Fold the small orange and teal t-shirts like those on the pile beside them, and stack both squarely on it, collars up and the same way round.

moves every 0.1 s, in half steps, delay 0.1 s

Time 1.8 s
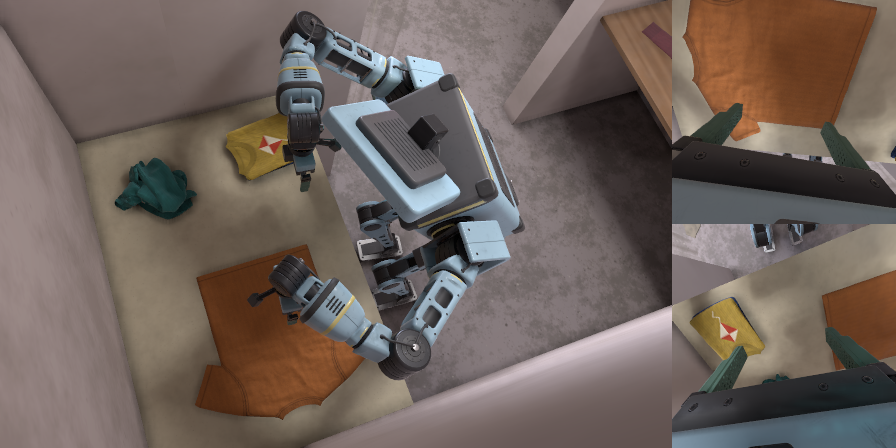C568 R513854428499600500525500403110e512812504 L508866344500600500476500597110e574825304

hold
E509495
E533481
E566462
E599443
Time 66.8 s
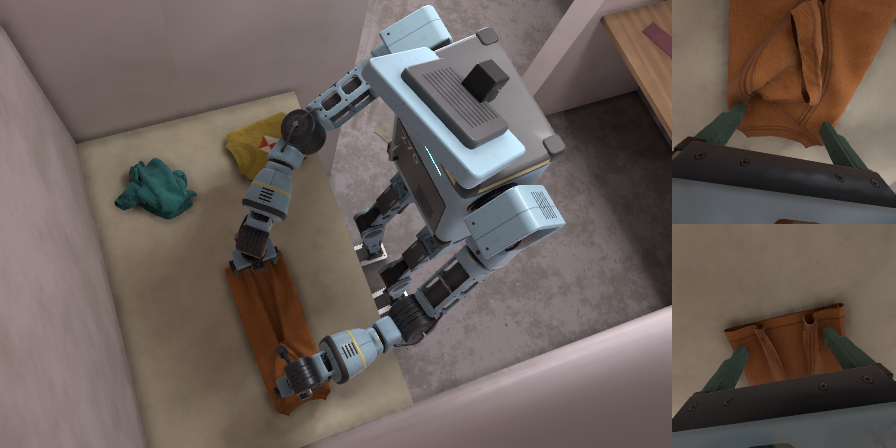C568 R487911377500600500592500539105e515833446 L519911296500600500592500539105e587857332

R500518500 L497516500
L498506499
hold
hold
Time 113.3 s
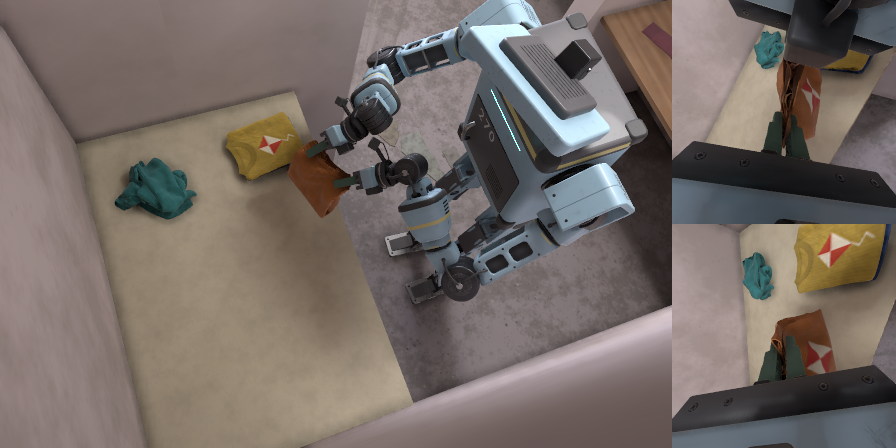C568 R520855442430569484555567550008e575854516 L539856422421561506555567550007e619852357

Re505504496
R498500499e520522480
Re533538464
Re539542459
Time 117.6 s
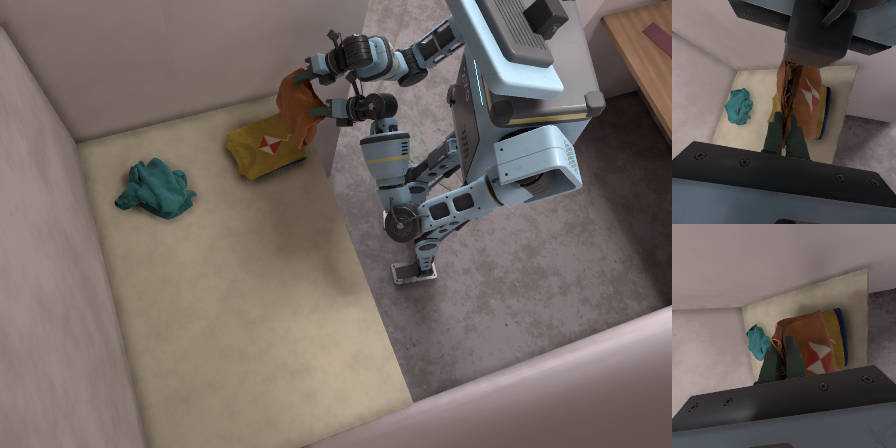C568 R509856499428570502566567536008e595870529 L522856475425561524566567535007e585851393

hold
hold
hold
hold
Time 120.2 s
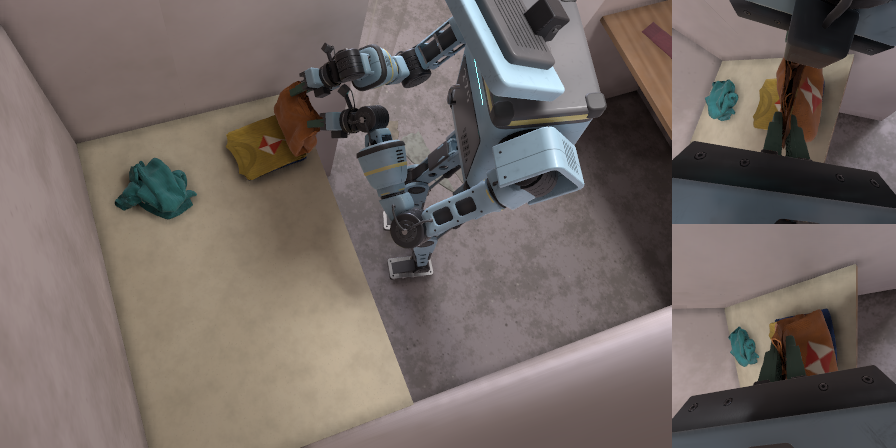C568 R507870498434575504571559538008e597871529 L520870474430566527571560538007e589855391

R471510487502500494500 L473512486502500494500
R473512486503500492500 L473512486503498492500
R474514489503498492500 L472512488501498490500
R474516489501498490500 L474514489501498490500
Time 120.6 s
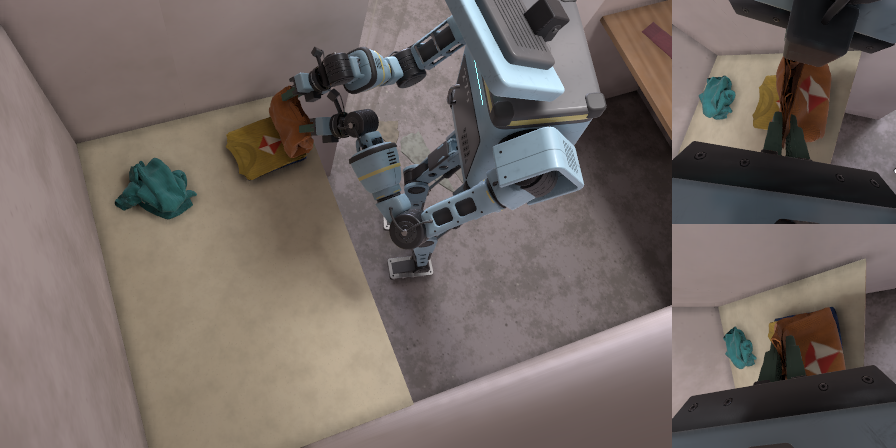C568 R502872495437578505573556539008e593868527 L515873471432569527573556540007e588854391

R474518489500498489500 L476518489501498490500
R475518487501498490500 L475520487502498488500
R475520487502498488500 L473520486502498488500
R473520486502498488500 L473518486501498490500
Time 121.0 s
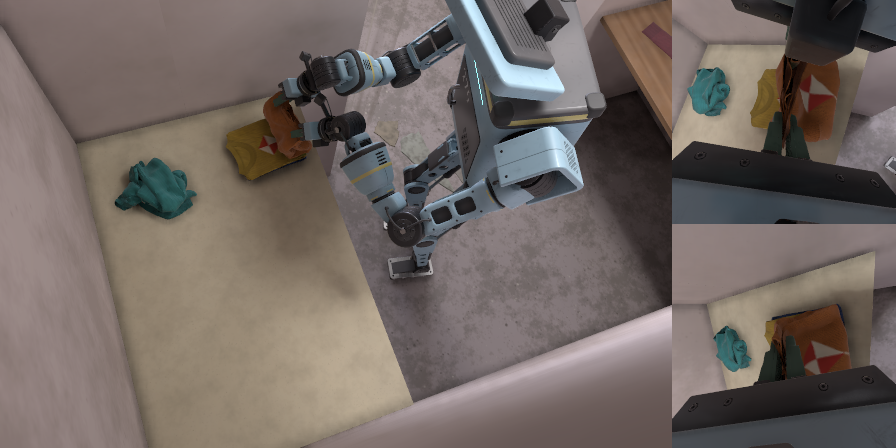C568 R496877492444583505577549541008e586863523 L508877468439574527577549541007e586852392

R472522488501498490500 L474520489501498490500
R476520489501498490500 L476520489501498490500
R486512493500498494500 L486514493
hold
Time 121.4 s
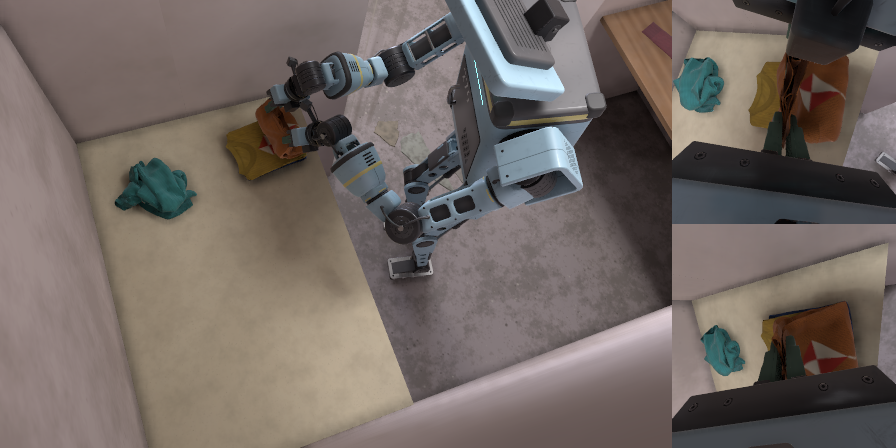C568 R490881490451587505580542543008e581858521 L503881466444578527580543543007e584850394

L500500500501500498500
hold
hold
hold
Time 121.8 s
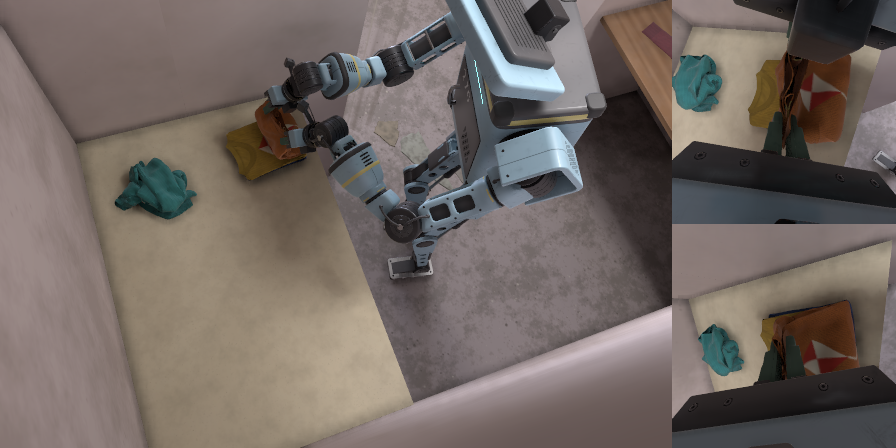C568 R490881490451587505580542543008e581859521 L503881466444579527580542543007e584850394

hold
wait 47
R502500501 L502500501 B501500500
R504500501 L506500502 B502501500
R506500502 L508500501 B503501500
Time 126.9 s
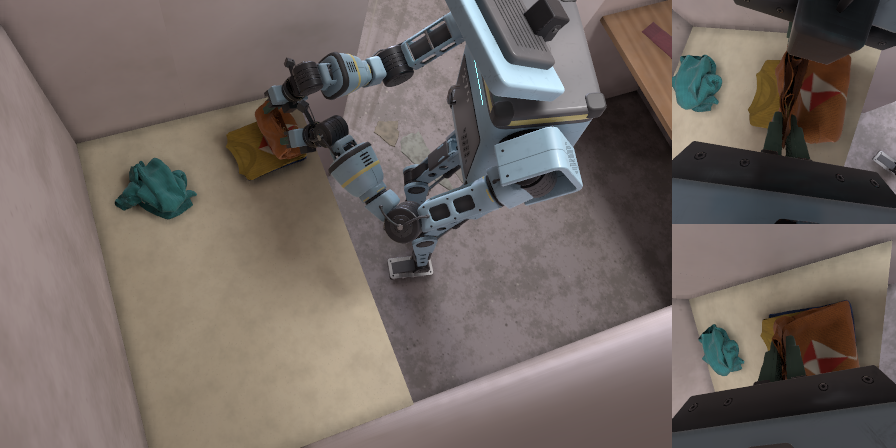C568 R490881490451587505580543543008e581859521 L503881466444579527580542543007e584851394

R509502503 L508500501 B505501500
R513502505 L511500504 B506501500
R513502505 L514502507 B507502500
R515500505 L517502506 B509502500
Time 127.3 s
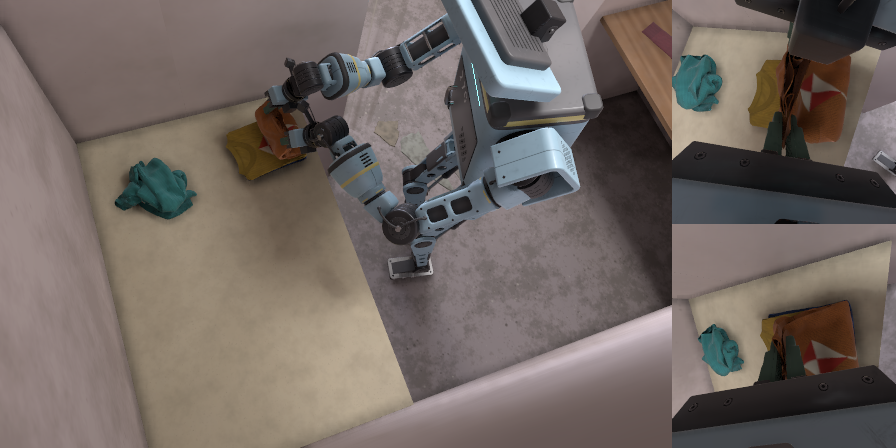C568 R490881490451587505580543543008e580861521 L503881466444579527580542543007e582852392

R519500507e515512501 L520500505 B510502500
R521502507501500498500e517514500 L521500506 B511503500
R523500508 L523500508 B512503500
R525500507 L524500509 B512503500
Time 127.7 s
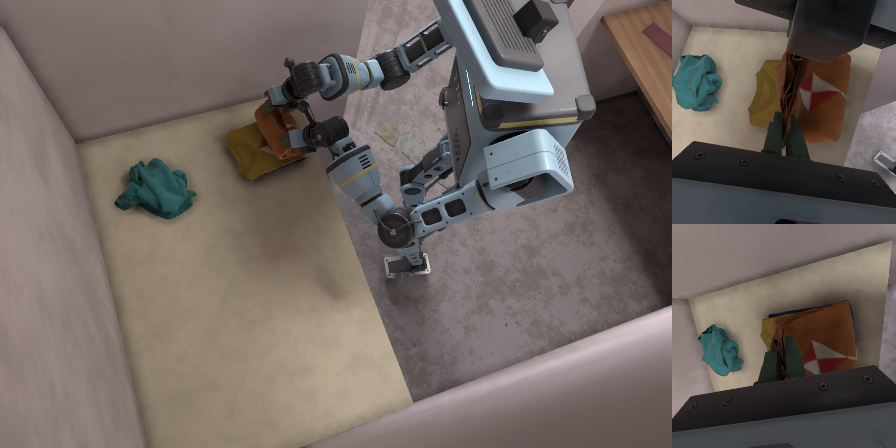C568 R490881490451587505580542543008e579864520 L503881466444579527580542543007e579853390

R527500508 L526500509 B513503500
R528500510 L529502508 B514503499
R528500510 L529502508 B515504499
R529502508 L530500511 B515504500
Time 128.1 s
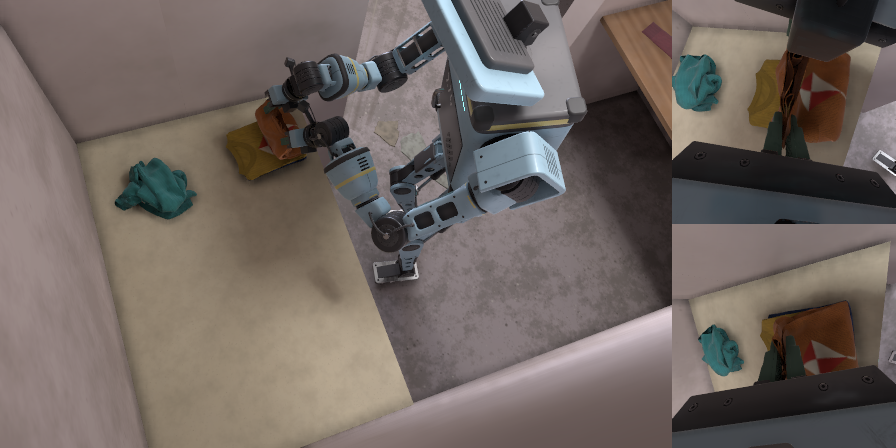C568 R490881490451587505580542543008e578867520 L503881466444579527580542543007e575855388

R531500509 L531500509 B516504500
R533500510 L531500509 B516504500
R530502511 L532500511e505504498 B516504500
R531502509 L532500511 B516503500
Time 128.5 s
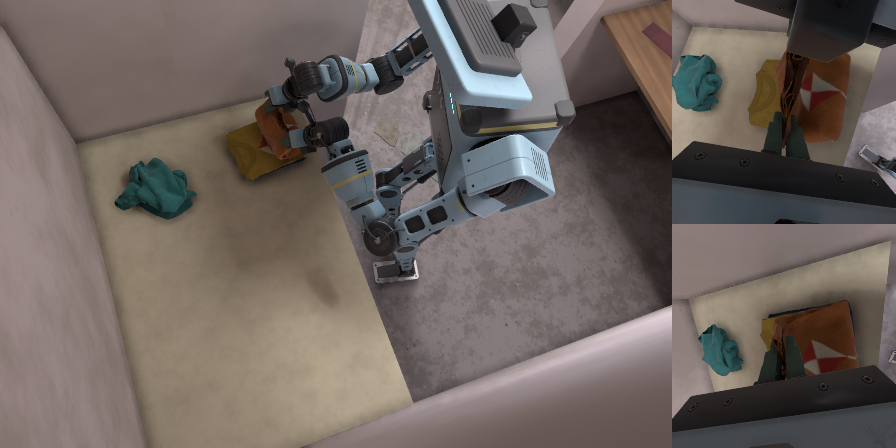C568 R490881490451587505580542543008e576870520 L503881466444579527580542543007e570857385

R533500510 L531500509 B516503500
R532500511 L532502511 B516504500
R530502511 L532500511 B516504499
R529500508 L529500508 B516504499
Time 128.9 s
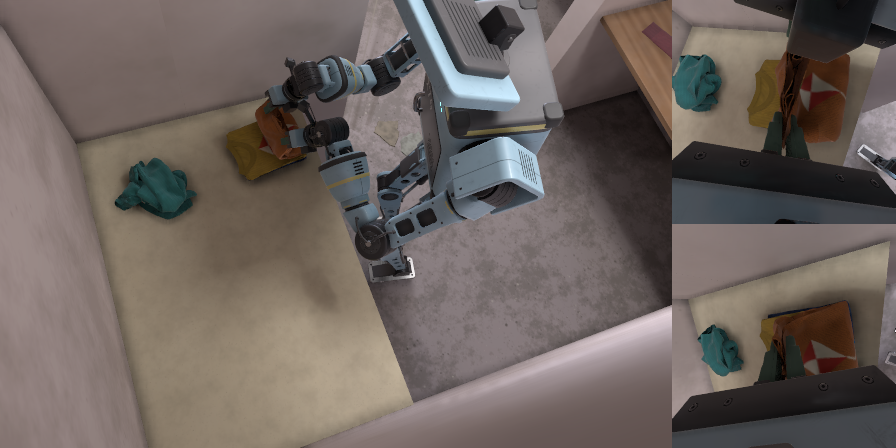C568 R490881490451587505580542543008e574873521 L503881466444579527580542543007e565859383

R529500508 L529500508 B515503500
R526500509 L528500510 B514503500
R526500509e522510504 L528500510 B513503500
R525500507 L525500509 B512503500
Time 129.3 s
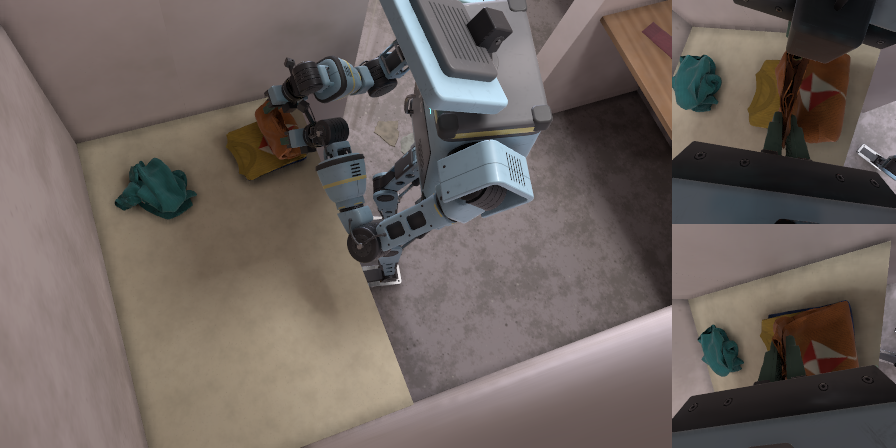C568 R490881490451587505580542542008e572875521 L503881466444579527580542543007e562860382

R523500506 L521500505 B512503500
R521500507 L521500505 B511503500
R519502507 L519500507 B510502500
R517502506 L517500506 B508502500
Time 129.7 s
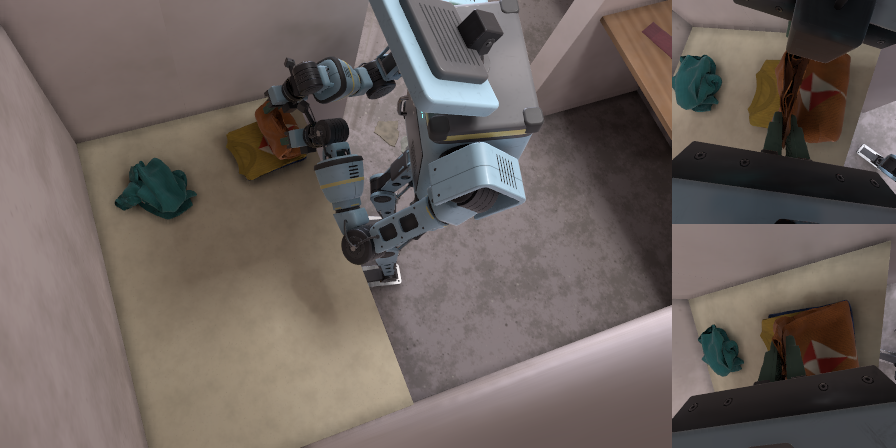C568 R490881490451587505580542542008e571877521 L503881466444579527580542543007e558862381

R513500505500498500500 L515500505 B507502500
R512500502 L513500505 B506502500
R510500501 L509500503 B505501500
R506500502 L506500502 B503500500
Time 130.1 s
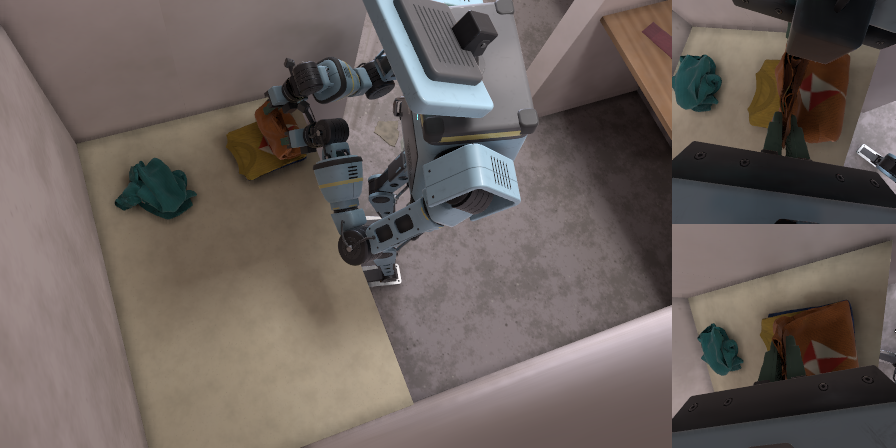C568 R490881489451587505580542543008e570877521 L503881466444579527580542543007e556863381

R503500503 B502500500
L504500501
hold
L500500500
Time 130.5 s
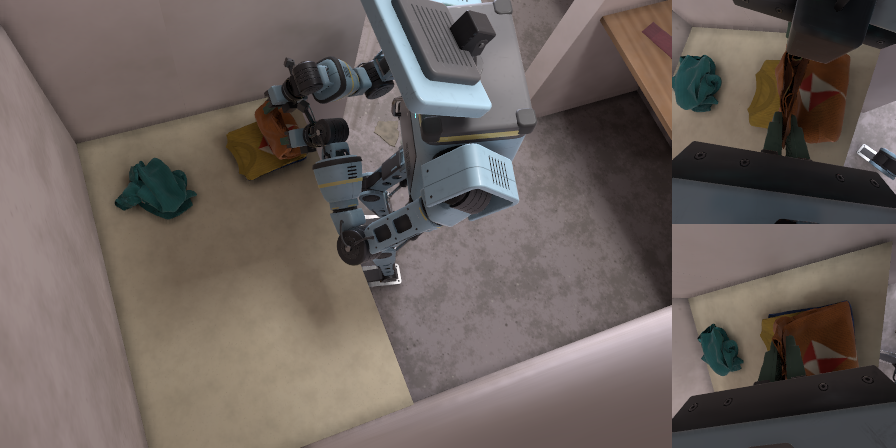C568 R490881490451587505580542543008e570877521 L503881466444579527580542543007e556863381

hold
hold
hold
R489510494503500492500 L489510494502500494500
R478522490505500487500 L476522489505498487500
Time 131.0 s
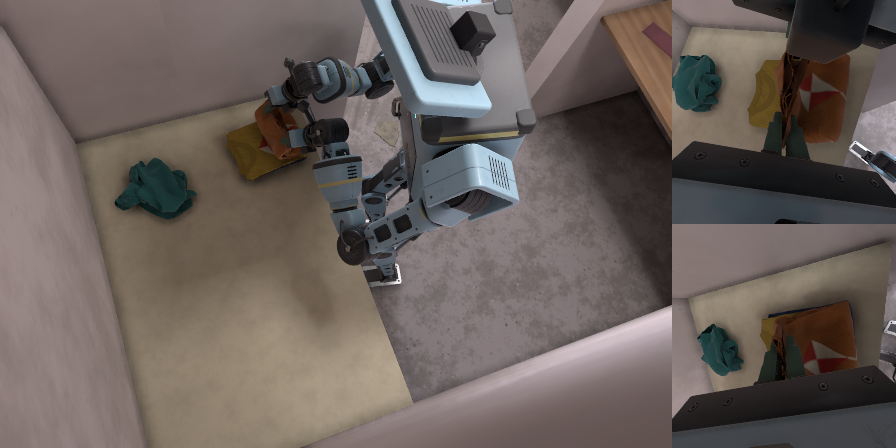C568 R489882489453588505580541543008e569877520 L502882466446579527581540543007e556863381

R471526486503498484500 L471526486505498485500
R473524486503498484500 L471526486503500484500
R474524489505500487500 L472524488503500484500
R474526489505500487500 L474524489505498487500
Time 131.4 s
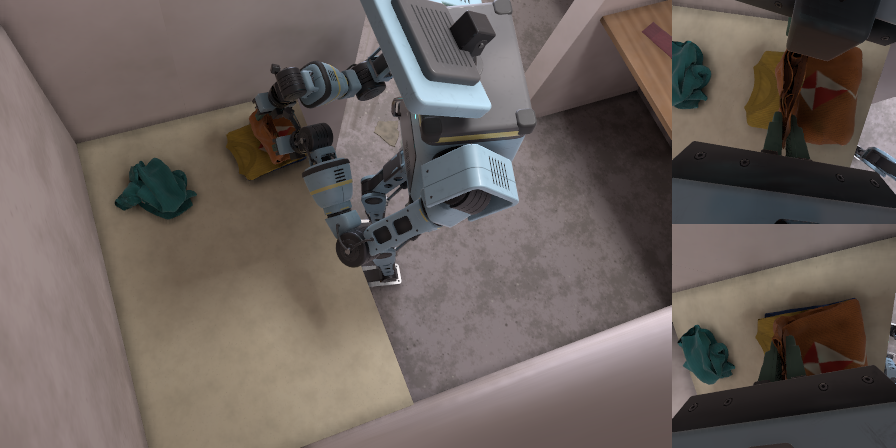C568 R484887487462592507584531545008e563875517 L497887463454584529584531545007e555862380

R474524489503498484500 L474524489505498487500
R474524489503498484500 L473524486505498485500
R474524489506500483500 L474524489507500481500
R474526489507500479500 L476526489507500479500
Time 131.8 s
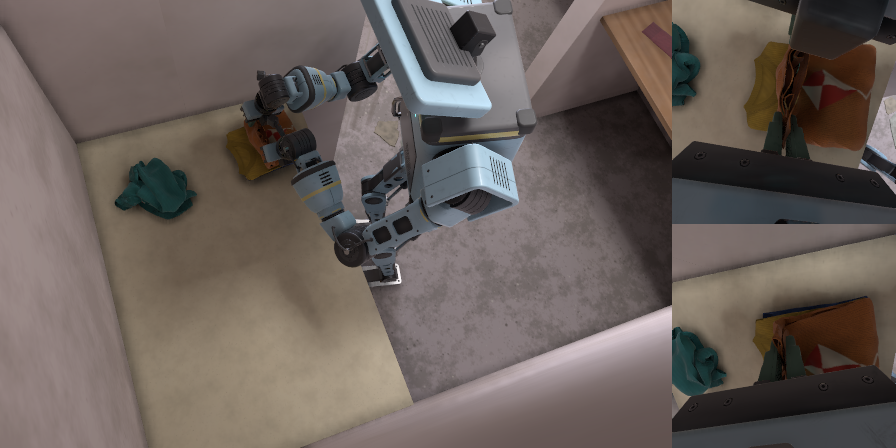C568 R478893484473596510586520546008e556871514 L491893460463587532586520547007e553861380

R476524489508500477500 L476524489507500479500
R476524489510500478500 L476524489507500479500
R478524490509500480500 L478524490510500478500
R480522491507500479500 L480524491510498478500
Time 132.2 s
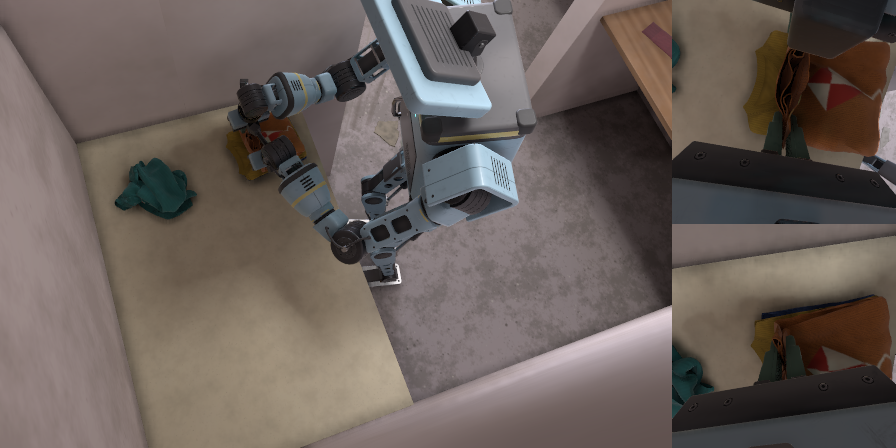C568 R472899482490598518588500547008e544862507 L485899458479590538588500547007e550859382

R484520492507500481500 L482522491507500481500
R483520494506500483500 L484520492506500483500
R485522495506500483500 L486520493506500483500
R489518496505500485500 L488520492506500483500
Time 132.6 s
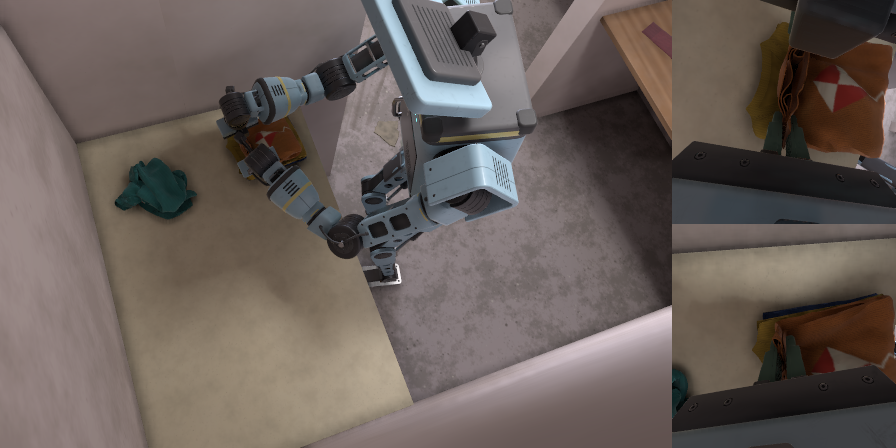C568 R469902480504597523587485547008e535852501 L482902457492590543587485547007e547856385

R492516497503500491500 L490518492
hold
hold
hold
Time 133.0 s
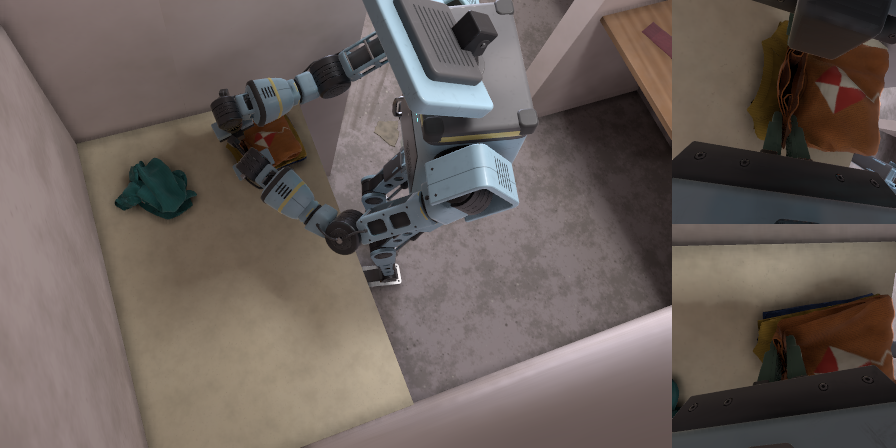C568 R468903480509597524586480547009e532847499 L481902457496589546586480546007e546855387

R496510501 L495516496
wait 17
R496506501 L496512494
R494500500 L494510492496500501500
R491498501499500504500 L493508491
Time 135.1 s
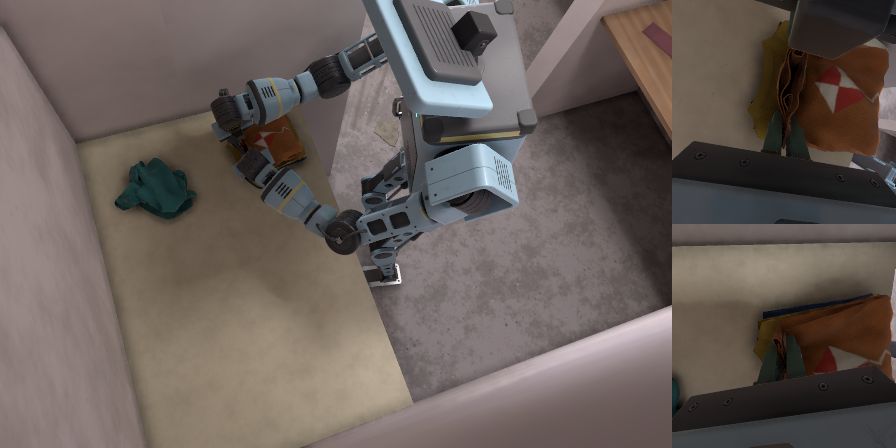C568 R468903480509597524586480547008e532847499 L481902456497589545586480546007e545855387

R492498499499500504505 L492504493495498502503
R494498500499500504503 L492504493494498504500
R492496497499500504513 L494502494497500503511
R492498497 L494500494
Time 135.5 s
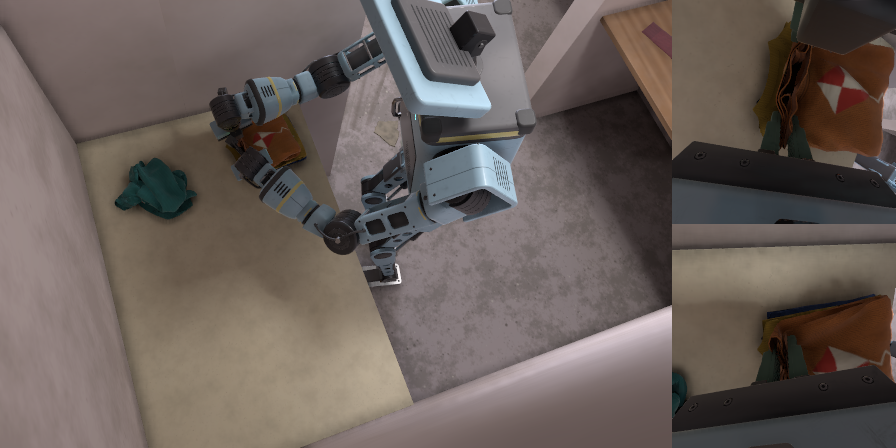C568 R467901479507597524587482547013e532848500 L479902455495590543586482547022e545854386

R491500495499500502519 L493498495497500501510
R493500495 L491498495
R493498495499500502500 L491498497499500502500
R488494492496500505500 L489494494498500506500
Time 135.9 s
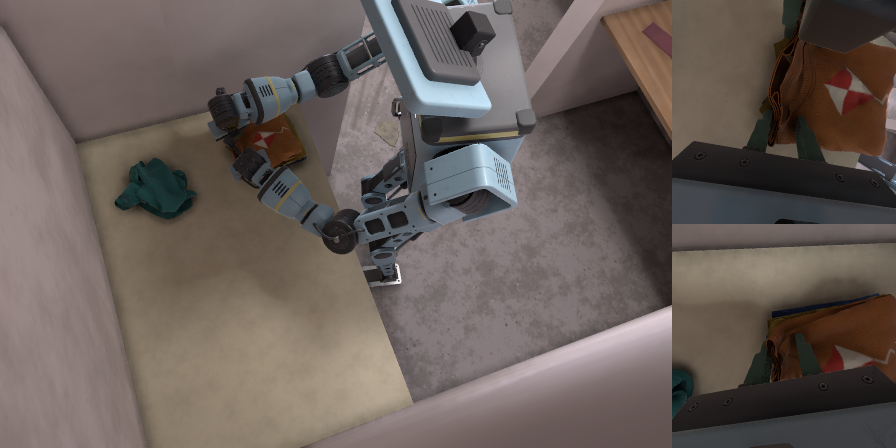C568 R465901479506597523587484547032e531846499 L477901454494591542586483547032e544853386

R484490490495500507503 L486490493495500509503
R484484492495500509500 L482486491495500509500
R482480491495500509500 L482482490495500509500
R484480492495500509500 L482478490495500509500
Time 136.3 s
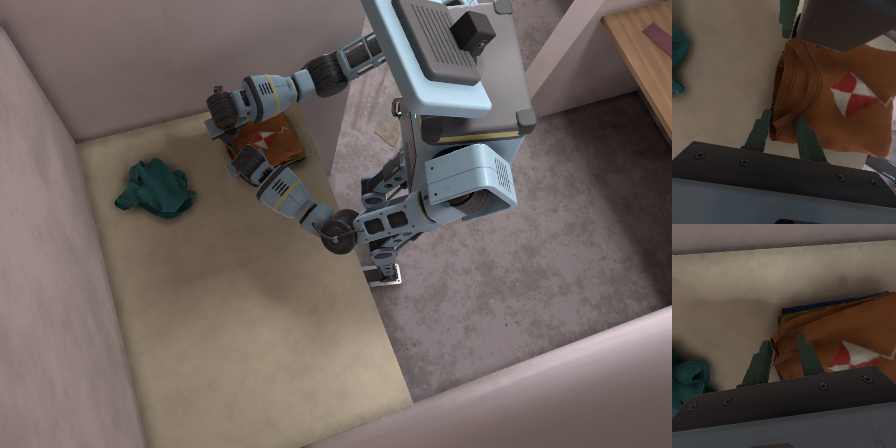C568 R461897477500598519588491547035e531845499 L474898452488591539587491548035e543852385

R484476490496500511503 L484476490494500511500
R488476492495500513500 L486474491495500513500
R488472492494500517500 L490470492494500517504
R490466492493500519500 L490466492493500519500
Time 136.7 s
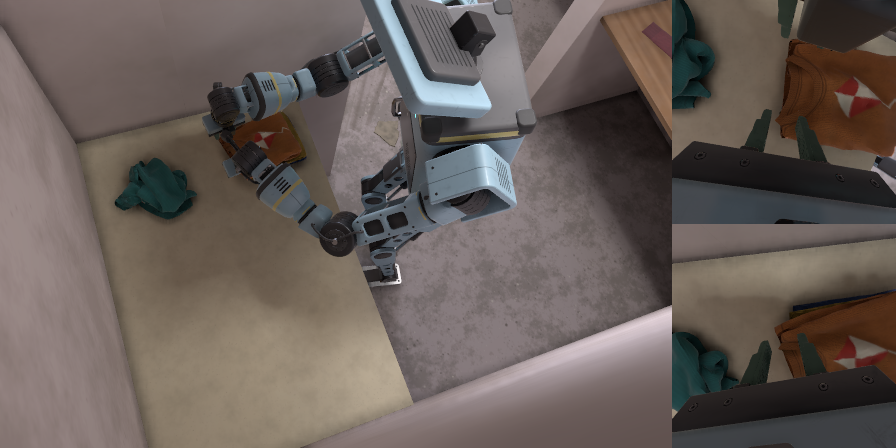C568 R458892475491598516588500548038e531846499 L471893450480591536588500548035e542851384

R490464492493500519500 L490464492493500519500
R490460492493500519500 L490460492493500519500
R492462493494500517503 L492460493494500517500
R497476497497500509500 L495476496497500509500
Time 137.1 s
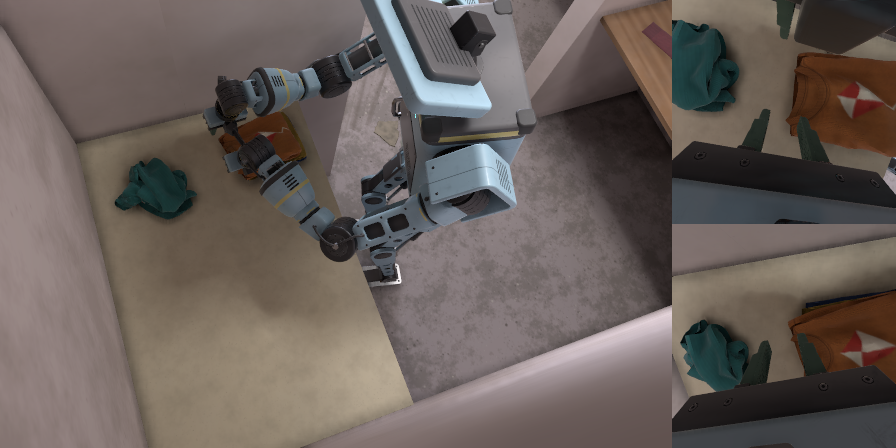C568 R456882473475596510587517547041e534851502 L468883448466589530586517548039e542849379

hold
R500502500
hold
hold
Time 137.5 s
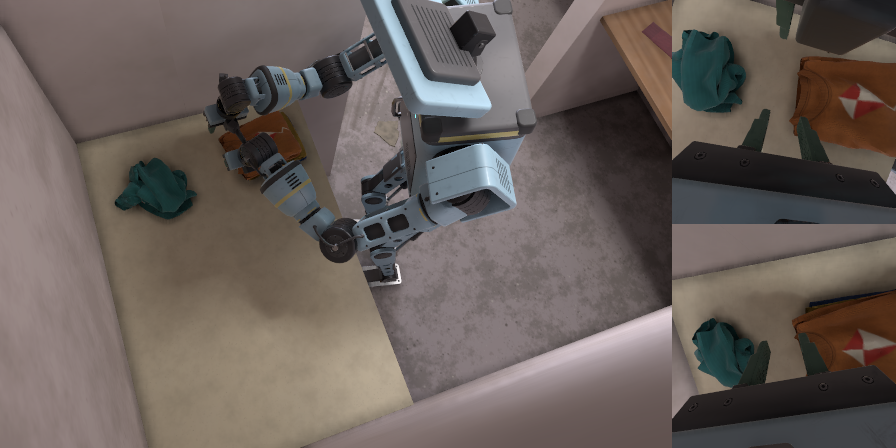C568 R456881473474596510586518547041e534851502 L468882448465589530586518548039e542849379

hold
R512492496497504508503 L495506496503490499505
R524484492493508514507e535536497 L489510490504482499509
R531480490491508518500 L487512489505478498500
R532478488493508519504 L487512489505476498503
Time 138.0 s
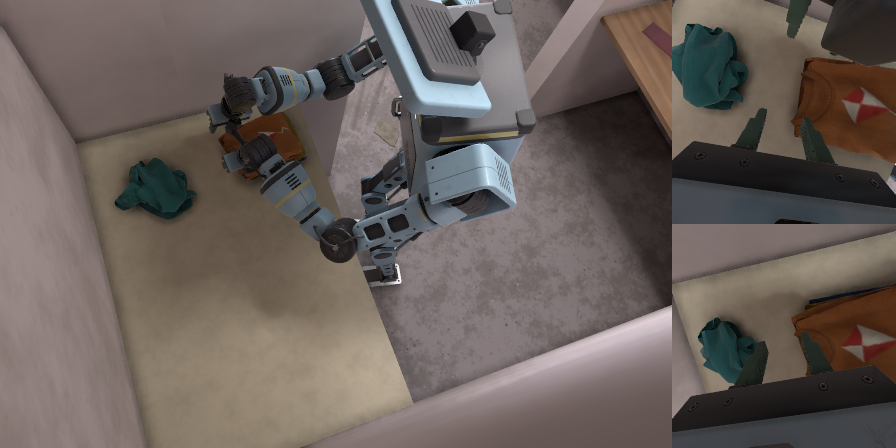C568 R459879472468594508586526543048e540857502 L467883447463588529582516555048e543850379

R529480489493508519500 L487512489507476498500
R529480491493508519503 L487512489507478498504
R529480491494508517500 L487512489505478498500
R531480490492508516504 L487512489505476498504
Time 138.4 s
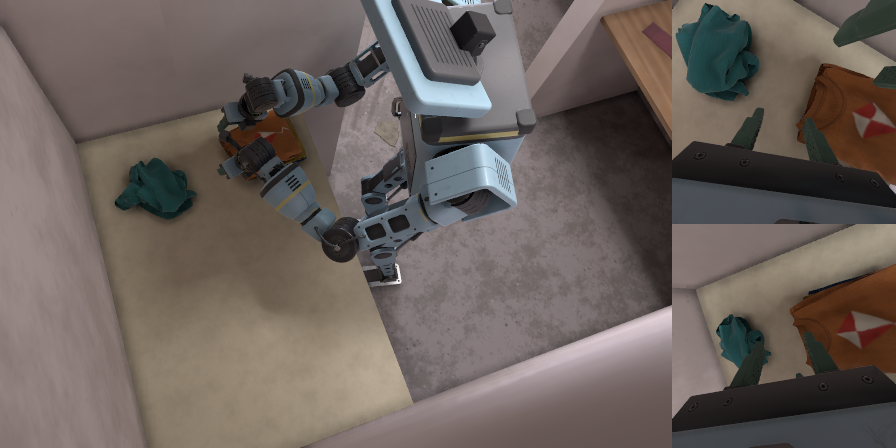C568 R466874469455589505584541536055e548864503 L464886445460588526571512569055e544852381

R531480490491508518500 L488514487506476500500
R529478489493508519504 L487512489506478500504
R529478489494506517500 L487512489507478498500
R531478490494508517504 L487512489507476498503
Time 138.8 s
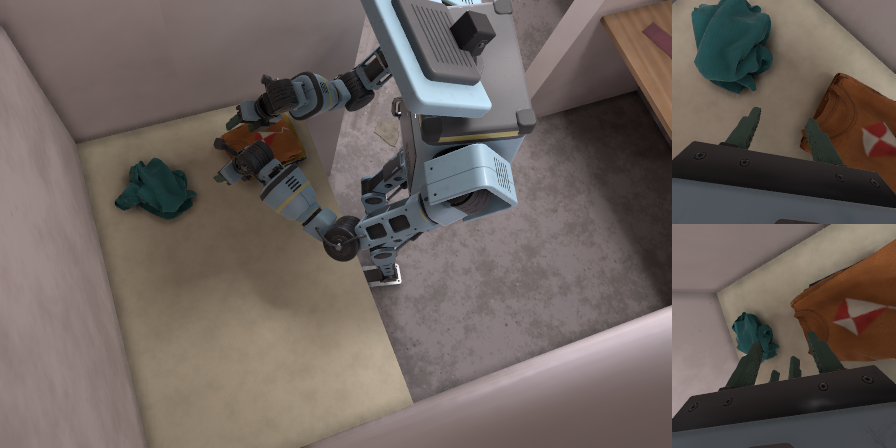C568 R472869467443582503579554529063e555869503 L461888442456587523558508581063e545853382

R531480492493508519500 L489514488505476498500
R531478492491508518503 L488510487505478498504
R531478492491508518500 L487510489507478498500
R527480490494506517500 L488512492505478498500
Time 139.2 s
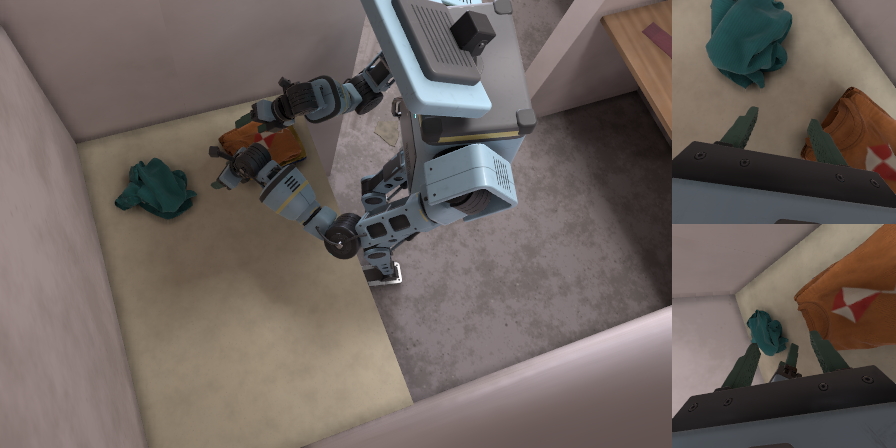C568 R479864465432574502572566520070e562872503 L458891439454587519543503590070e545854384

R517488493497504509500 L494508494503486499500
L497502497
R500500500
hold
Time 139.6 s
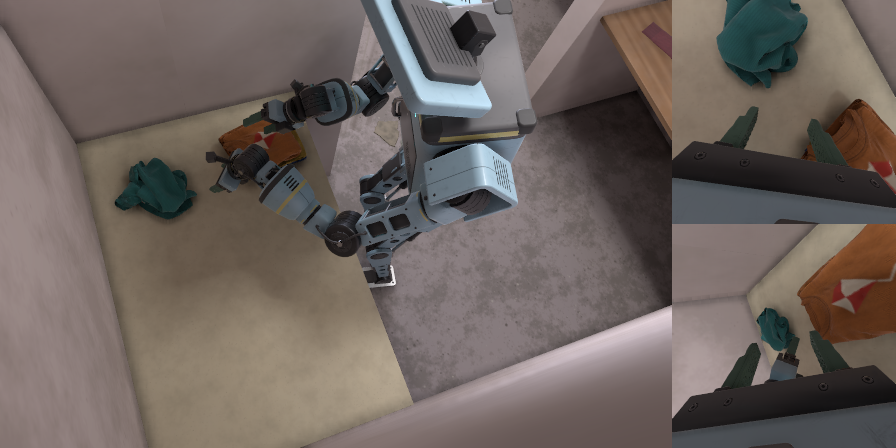C568 R482862464428569502568571517070e564873503 L457892438453587517535500594070e546855385

B501500500
B509504500
B523510499
B535515498
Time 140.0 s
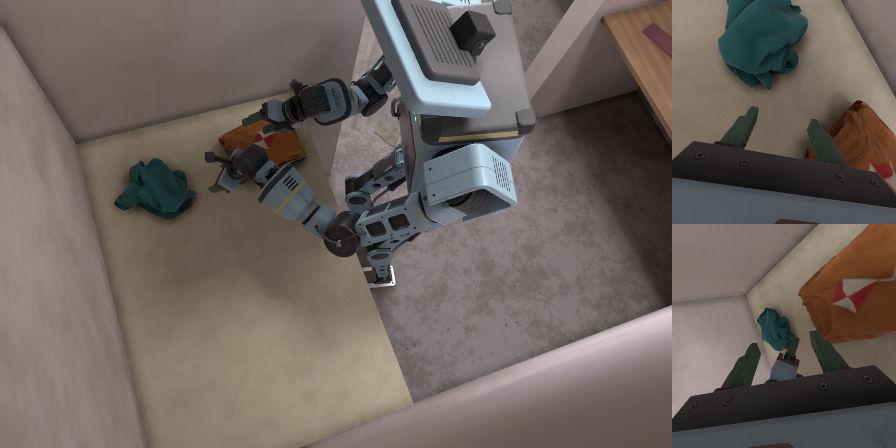C568 R480861463428569502568571517070e560873501 L454891437453587517535501594070e541855383

B541517498
B537515499
B525510499
hold
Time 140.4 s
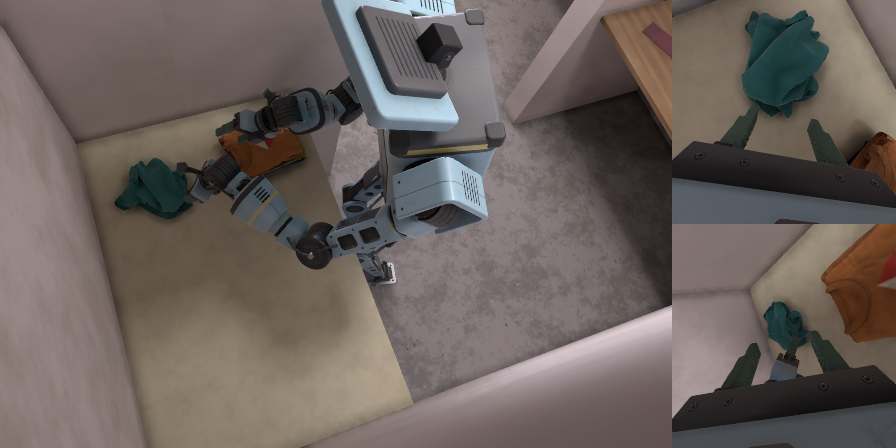C568 R462862455428570503569570517070e545873494 L437893429454587517536500593070e526855376

R511496504499500502500
R508496503
hold
hold
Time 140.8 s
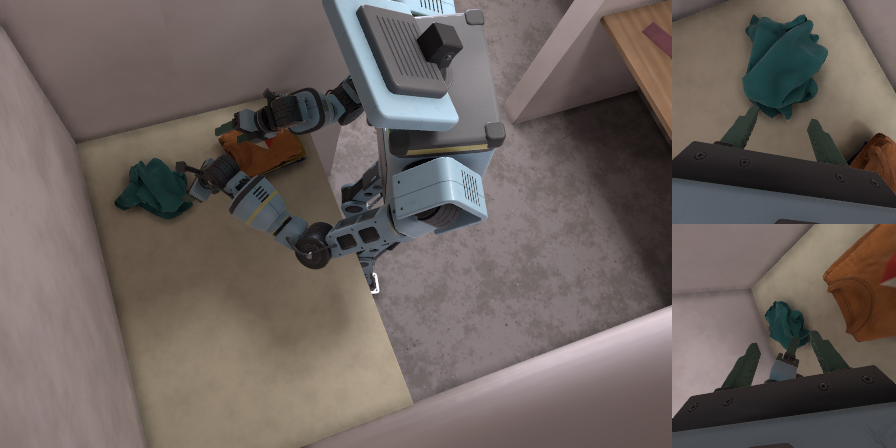C568 R464861455428569503568571517070e546873494 L438892430453587517536501593070e527855376

hold
hold
hold
hold
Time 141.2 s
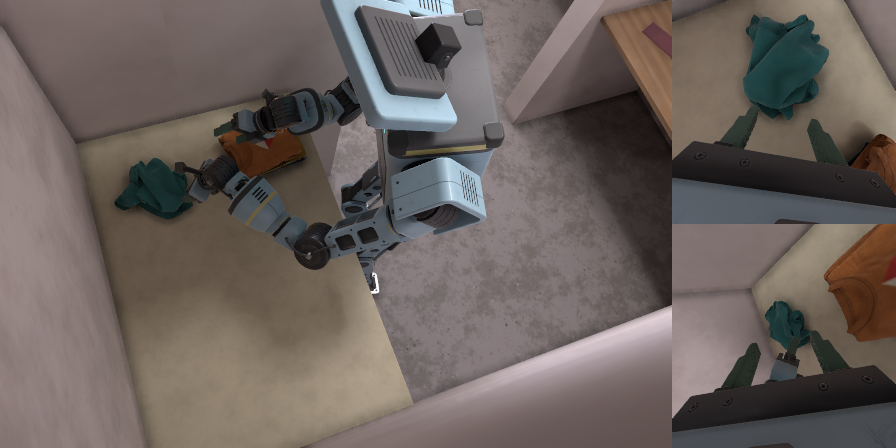C568 R464862455428569503569571517070e546873494 L438892430453587517536501593070e526855376

hold
L498516499500498500500
L496532501500496500500
L496542501500494500500
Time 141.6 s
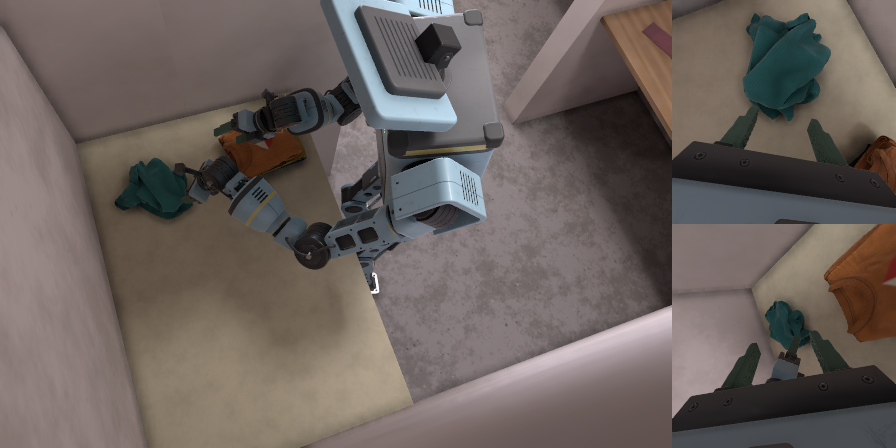C568 R464862455428569503569571517070e546873494 L437896430453587517534501594070e527855377

L496540501500494500500
L496538501500494500500
L496538501500494500500
L496540501502494501500
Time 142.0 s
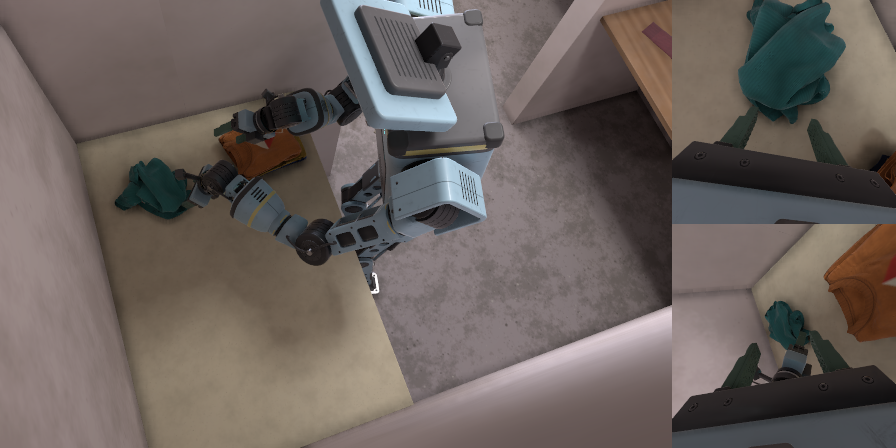C568 R464862455428569503569571517070e546873494 L436904430453587514530500595070e528857380

L496538501502494501500
L496538499500494500500
L496536499500494500500
L497522501
